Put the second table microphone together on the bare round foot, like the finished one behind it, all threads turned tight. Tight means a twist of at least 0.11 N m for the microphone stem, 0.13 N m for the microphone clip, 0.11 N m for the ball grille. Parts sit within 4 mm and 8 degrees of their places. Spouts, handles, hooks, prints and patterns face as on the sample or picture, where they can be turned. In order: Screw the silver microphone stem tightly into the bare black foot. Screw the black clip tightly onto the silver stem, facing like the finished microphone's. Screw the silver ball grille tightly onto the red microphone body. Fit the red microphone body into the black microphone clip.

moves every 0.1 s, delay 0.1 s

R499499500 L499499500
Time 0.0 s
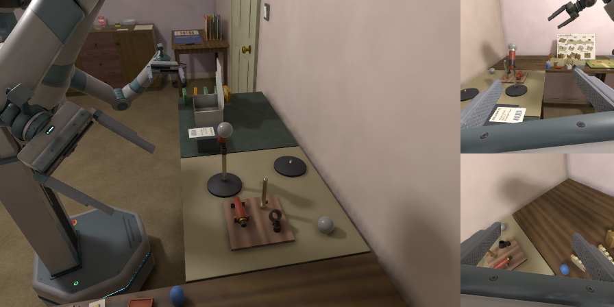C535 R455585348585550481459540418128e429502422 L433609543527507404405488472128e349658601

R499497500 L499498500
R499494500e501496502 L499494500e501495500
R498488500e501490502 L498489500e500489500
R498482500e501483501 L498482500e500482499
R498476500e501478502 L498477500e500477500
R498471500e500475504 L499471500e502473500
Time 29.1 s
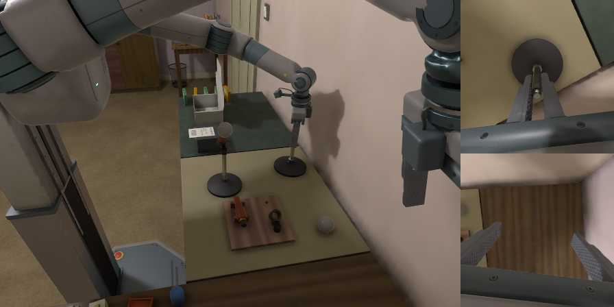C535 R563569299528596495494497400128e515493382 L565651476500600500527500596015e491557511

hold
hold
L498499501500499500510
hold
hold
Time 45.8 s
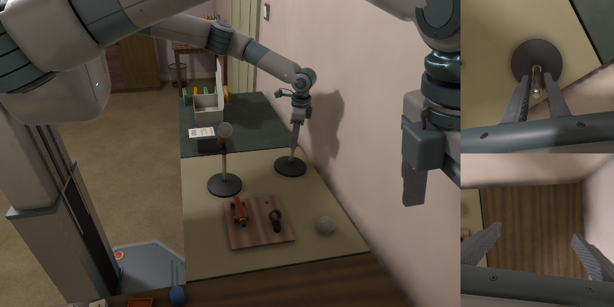C535 R563569300528596495494497400128e515493382 L565652476500600500524500597026e491557510

L498499500500440500500
L498499500500439500500
L498499500500439500500
L499499500500438499500
L499499500500438499500
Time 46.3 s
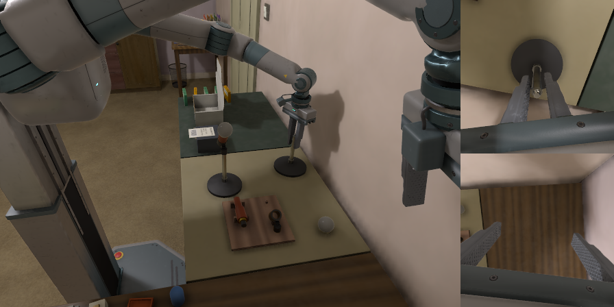C535 R563569300528596495494497400128e515493382 L565652476500600500442500581026e491558510

L499499500500438500500
L498499501500439500500
L498498501500439500500
L498498500500442500500
L499498500500459500500
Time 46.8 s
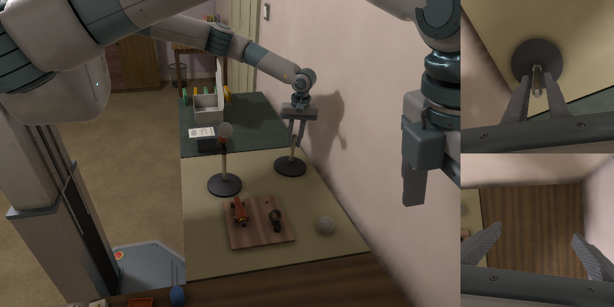C535 R563569300528596495494497400128e515493382 L565652476500600500400500502026e490559510

L498499500500478500500
hold
L498499500500499499474
hold
hold
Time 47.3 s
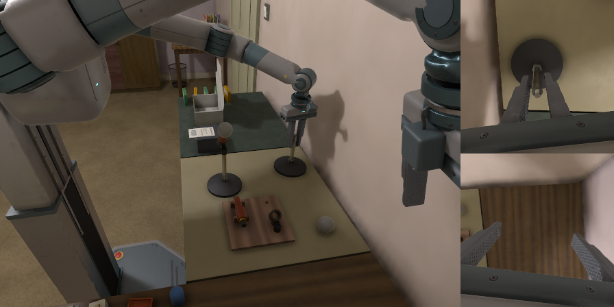C535 R563569300528596495494497400128e515493382 L565652476500600500406500466024e490559510

L499499501500500500500
L499499501500503500500
L498499501500521500500
L498499501500542500500
L498500501500557500500
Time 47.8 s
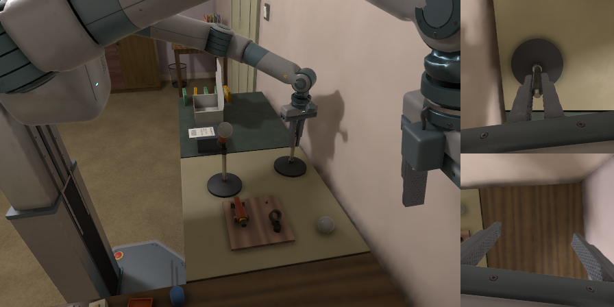C535 R563569299528596495494497400128e515493382 L565652476500600500404500473015e490559510

L499500501500562500500
L498500501500563500500
L498501501500564500500
L498501501500564500500
L498501501500564500500
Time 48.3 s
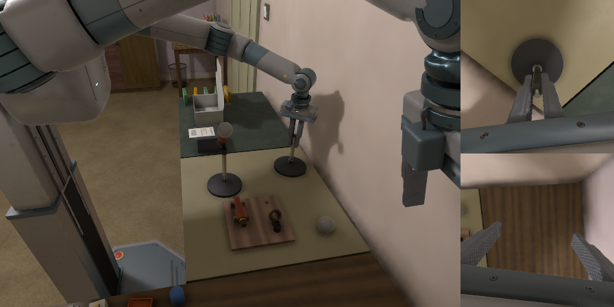C535 R563569299528596495494497400128e515493382 L565652476500600500419500559015e491558510

L498502501500564500500
L498502501500560500500
L498502501500543500500
hold
hold
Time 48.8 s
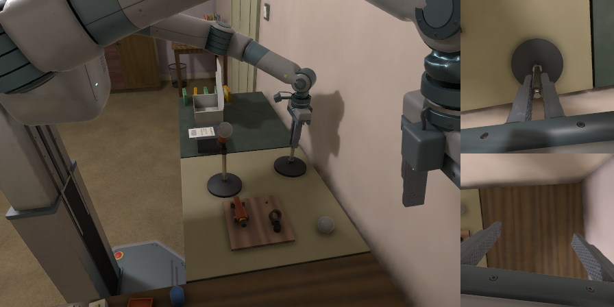C535 R563569299528596495494497400128e515493382 L565652476500600500494500600015e491557510

L498502501500503500500
hold
hold
hold
L498502501500501500510
L498502501500501500509
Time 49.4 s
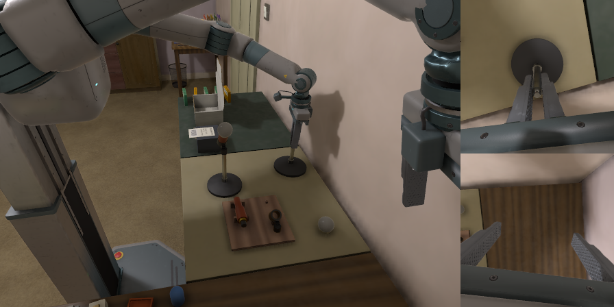C535 R563569299528596495494497400128e515493382 L565652476500600500501500600015e491557510

L498501500
hold
L498494500500500500524
L498488500
L498477500
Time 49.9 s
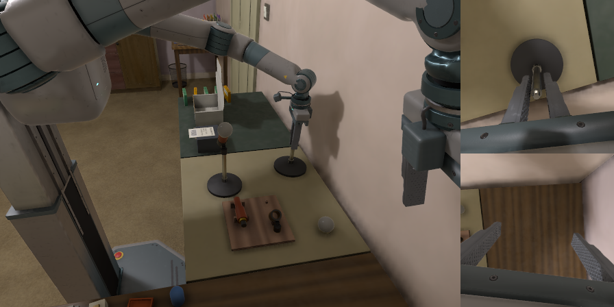C535 R563569300528596495494497400128e515493382 L565653476500600500502500600030e491558510

L498463500
L500454494500495500500
L502454481500486500500
L504469464500476500500
L504490449500467500500
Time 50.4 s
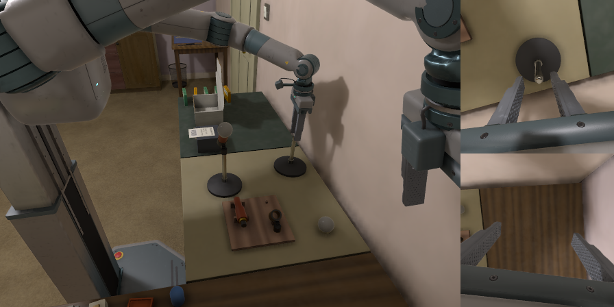C535 R563569300528596495494497400128e515493382 L565638474500600500495500600048e492549513

L503507441500462500500
L499515437500460500500
L494516437500460500500
L488516438500460500500
L483516439500462499500
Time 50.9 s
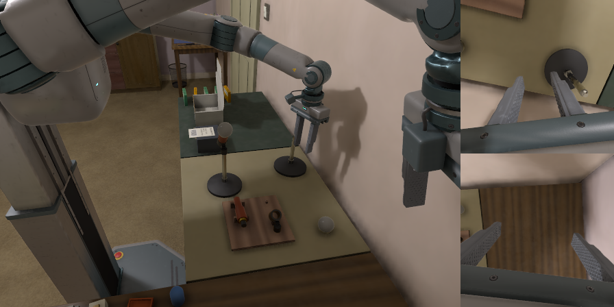C535 R563569299528596495494497400128e515493382 L566639449500600500444500583048e497551495

L480515439500463499500
L476514440500464499500
L473514441499465500500
L471513442499467500500
L469513443499468500500
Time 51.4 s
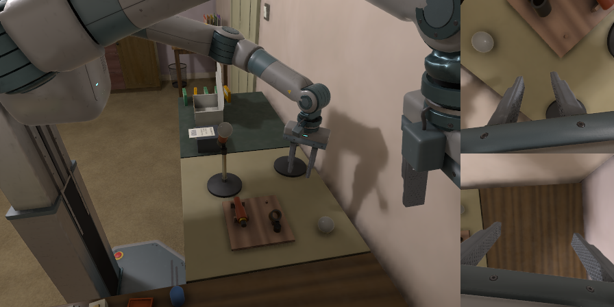C535 R563569299528596495494497400128e515493382 L557646422500600501409500541048e497557479

L466513444500469499500
L464512446500470499500
L466516451500473500500
L471523460500478500500
L480532473500485500500
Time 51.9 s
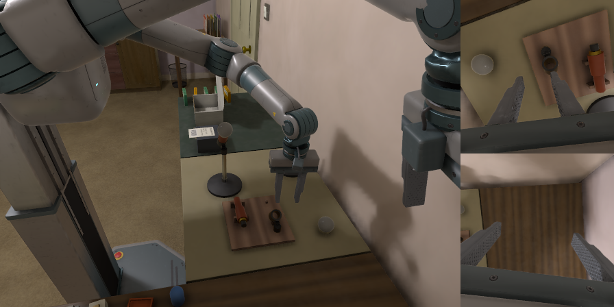C535 R563569299528596495494497400128e515493382 L543653398500600500400500496048e495563465

L488539486
L495538496499497500500
L498530500
L499519501
L498509500500500499500
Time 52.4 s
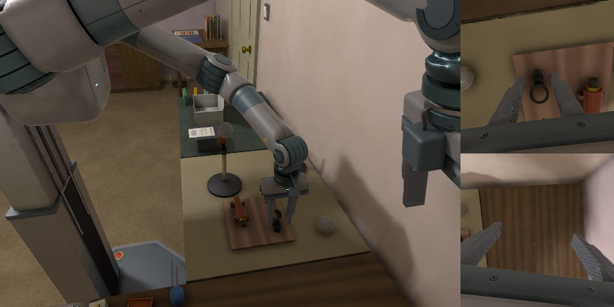C535 R563569299528596495494497400128e515493382 L539668391499600500402499482048e490572455

hold
L499499501
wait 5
L499498501
hold
hold
L498502501
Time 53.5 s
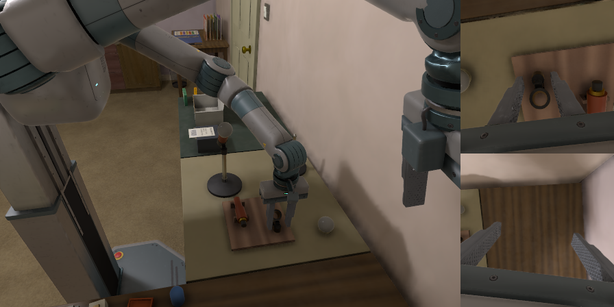C535 R563569299528596495494497400128e515493382 L539670391500600500402500482048e489573454

L498505501500501500500
L498508501
L498508501
L498506501
hold
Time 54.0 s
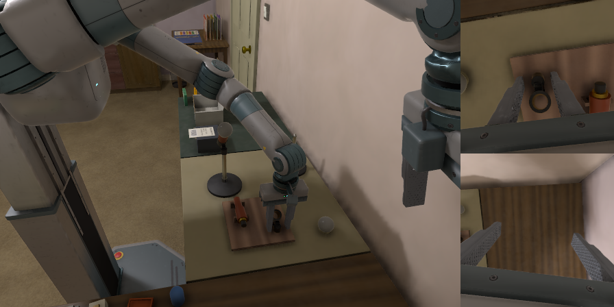C535 R563569299528596495494497400128e515493382 L539673391500600500401500483048e488574452

hold
hold
L498498501500500500460
L498498501500500500460
L498498501500500500470
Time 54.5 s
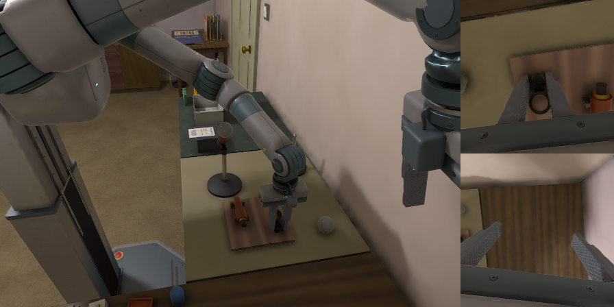C535 R563569299528596495494497400128e515493382 L538674391500600500401500483023e488575452

hold
L498495501
L498490501
L499479501
L499465501
L500456509
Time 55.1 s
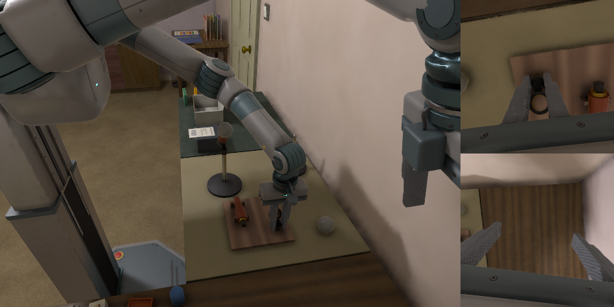C535 R563569299528596495494497400128e515493382 L538671391500600500401500483023e489573454

L502454523
L504461539499499500500
L505471551499498501500
L506480559500498501500
L507484561500498501500
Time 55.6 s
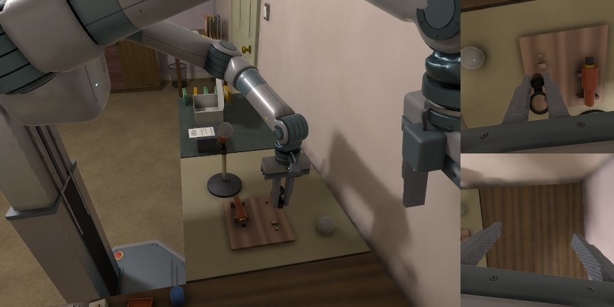C535 R563569299528596495494497400128e515493382 L540655402501600500402501482023e495564471

L509485561500498500500
L510485561500497500500
L510484561
L511484561500497501500
L512482561
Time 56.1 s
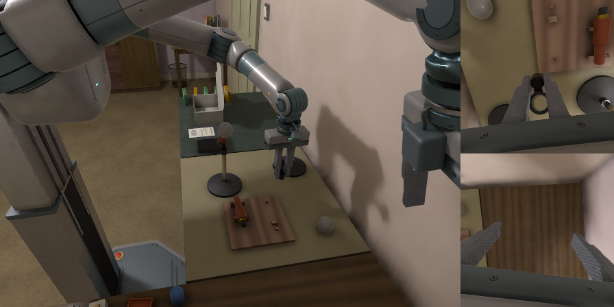C535 R563569299528596495494497400128e515493382 L545648428500600500402500479023e495559494

L513482560500497500500
L515480559501497500500
L517478558501497500500
L520477556501496500500
L522475554500496500500
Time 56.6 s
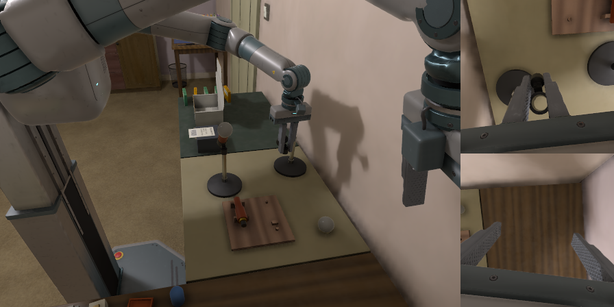C535 R563569300528596495494497400128e515493382 L552640454500600500403500475023e492553511

L525475549500496500500
L527478542500496500500
L523487530501497499500
L514499518501498499500
L505506507
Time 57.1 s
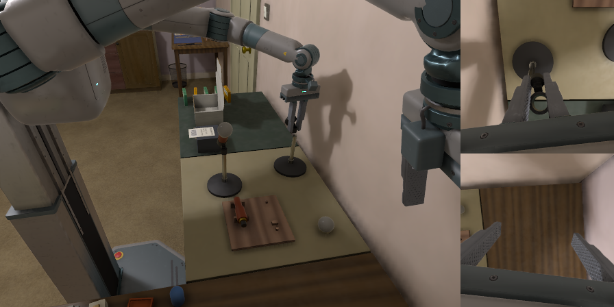C535 R563569300528596495494497400128e515493382 L563631474499600500405499469023e491547517

hold
hold
L499499501
hold
hold
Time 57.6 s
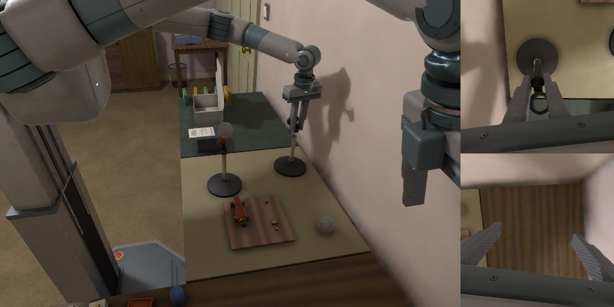C535 R563569300528596495494497400128e515493382 L565633475500600500405500469023e491548516

hold
hold
L498499499
hold
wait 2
L498503500
